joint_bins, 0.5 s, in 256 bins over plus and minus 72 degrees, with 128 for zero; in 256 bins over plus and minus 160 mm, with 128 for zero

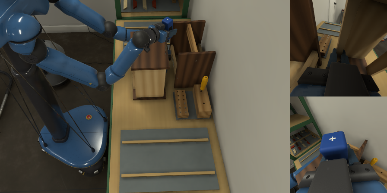R joints -9 39 109 35 -83 -20, 674 6 434, 65 68 -33, 73 -69 2, 46. L joints 0 41 44 73 -87 -95, 662 5 137, 3 -96 -29, -100 -3 -1, 15. Torso joints 715. Base. Camera 526 -1026 1278, 1 59 -80, 100 -2 0

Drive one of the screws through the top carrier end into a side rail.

128 128 128 128 128 128 99 128 128 128 128 128 128 0 128 128 128 128
